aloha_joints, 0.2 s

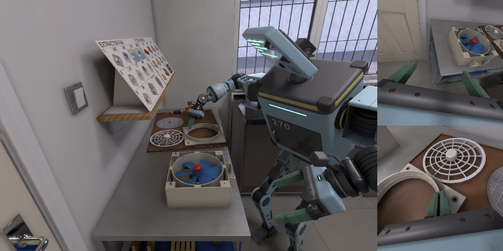R joints 121 123 -111 115 -63 33 -51, 343 -554 48, 70 25 -67, 35 -94 0, 3. L joints 103 70 -60 112 -79 56 -13, 550 259 219, 47 -61 -64, -79 -61 1, 110. Torso joints 370. Base. Camera 910 456 606, -44 -79 -43, -86 51 -6
[1.791, 1.220, -1.050, 1.955, -1.385, 0.973, -0.232, 1.00, 2.117, 2.151, -1.944, 2.013, -1.096, 0.579, -0.888, 0.03, 0.370, 0.000, 0.000, 0.000]

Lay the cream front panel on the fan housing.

[1.790, 1.222, -1.050, 1.956, -1.383, 0.972, -0.234, 1.00, 2.085, 2.163, -1.866, 2.038, -1.096, 0.613, -0.844, 0.00, 0.370, 0.000, 0.000, 0.000]
